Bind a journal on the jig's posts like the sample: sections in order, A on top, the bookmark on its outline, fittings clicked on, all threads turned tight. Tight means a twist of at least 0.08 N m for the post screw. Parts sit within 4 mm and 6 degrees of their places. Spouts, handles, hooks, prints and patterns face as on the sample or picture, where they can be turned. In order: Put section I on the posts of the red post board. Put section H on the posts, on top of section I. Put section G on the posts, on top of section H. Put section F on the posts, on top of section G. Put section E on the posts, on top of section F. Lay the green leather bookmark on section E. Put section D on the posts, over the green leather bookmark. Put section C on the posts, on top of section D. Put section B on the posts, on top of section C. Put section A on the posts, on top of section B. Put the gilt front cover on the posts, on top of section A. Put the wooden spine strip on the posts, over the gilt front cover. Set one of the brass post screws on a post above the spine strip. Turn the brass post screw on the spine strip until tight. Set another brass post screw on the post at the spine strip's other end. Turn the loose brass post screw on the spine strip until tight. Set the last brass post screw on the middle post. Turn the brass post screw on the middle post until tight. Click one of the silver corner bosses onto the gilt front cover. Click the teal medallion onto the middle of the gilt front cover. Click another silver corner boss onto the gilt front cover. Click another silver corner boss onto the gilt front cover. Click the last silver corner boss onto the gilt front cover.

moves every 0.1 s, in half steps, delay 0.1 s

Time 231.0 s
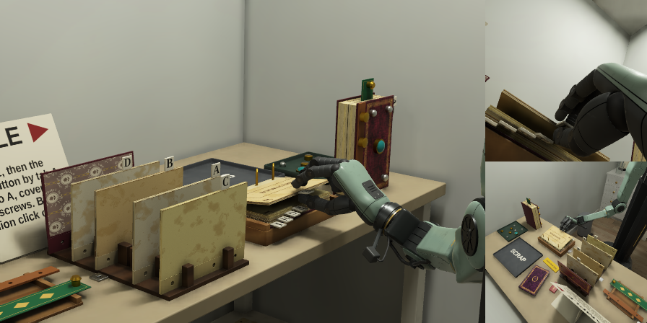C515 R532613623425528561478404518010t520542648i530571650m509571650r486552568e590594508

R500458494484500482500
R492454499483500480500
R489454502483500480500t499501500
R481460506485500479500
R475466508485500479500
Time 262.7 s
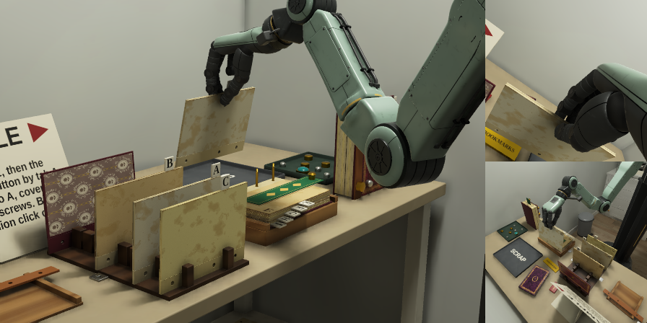C515 R492570637473594522427465559000t520547648i531565650m509566650r486552567e565578550

R553520476523500530500
R553522476523500530500
R553524476523500530500
R549526477522500529500
R543526482521500524500
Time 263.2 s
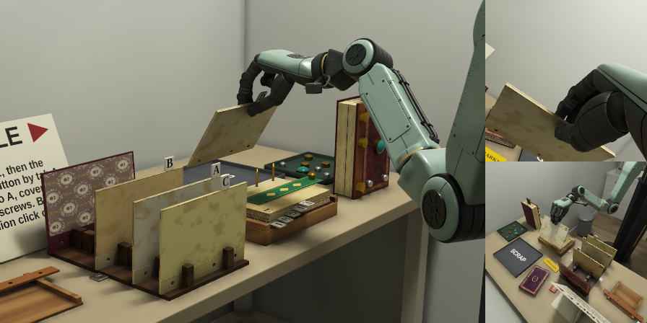C515 R506574631449576541441435548000t520547648i531565650m509566650r486552567e582591526

R537526484520500523500
R532526488517500523500
R531526490514500520500
R528524489516500518500
R526522491516500518500
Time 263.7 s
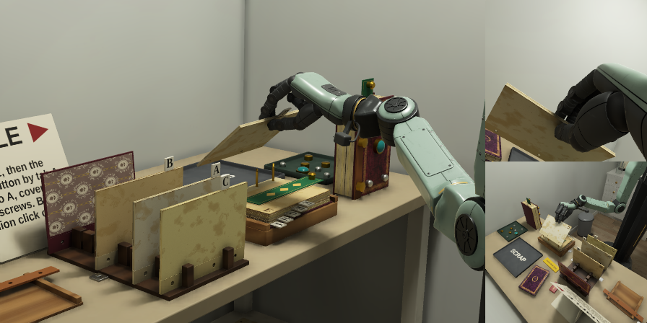C515 R516580628435555553457417535000t520547648i531565650m509566650r486552567e589594509

R525524492514500517500
R523524493514500517500
R525526492514498520500
R525530492515498521500
R526532494518500521500
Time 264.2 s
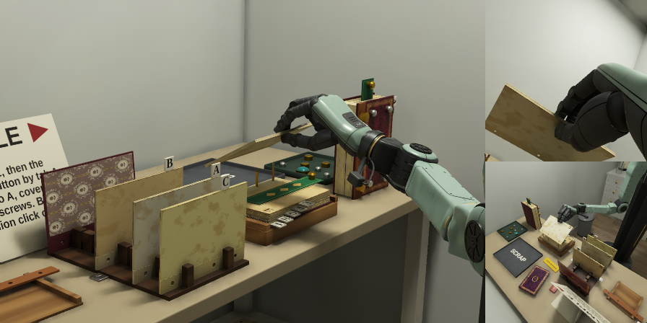C515 R524587625426533559475406521000t520547648i531565650m509566650r486552567e590594504

R524534500517500520500
R515536508513500515500
R505528509508500509500
R500512506
hold
